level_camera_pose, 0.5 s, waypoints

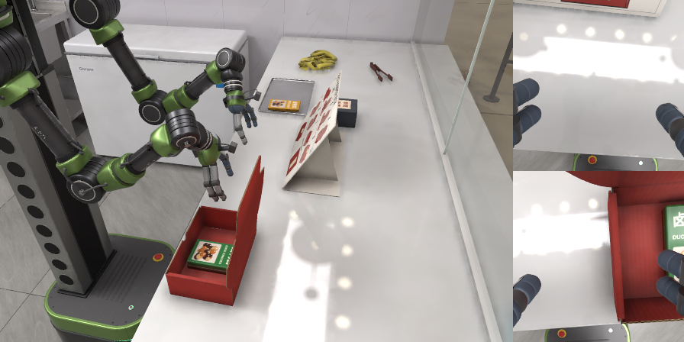R -101 703 891, 30 95 -6, -21 0 -98, 93, tips 0 -56 145, 12 54 147, -12 54 146. L -39 703 1174, 30 95 -7, -22 0 -98, 93, tips 0 56 145, 12 -54 147, -12 -54 147. Base. Camera 1661, -1 60 80, 100 1 0
R475676473530595494479500402093t500500500i500500500m500500500 L490676544530595493478500402093t500500500i500500500m500500500 B500500500

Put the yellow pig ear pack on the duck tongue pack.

Rt500499500 B497659500
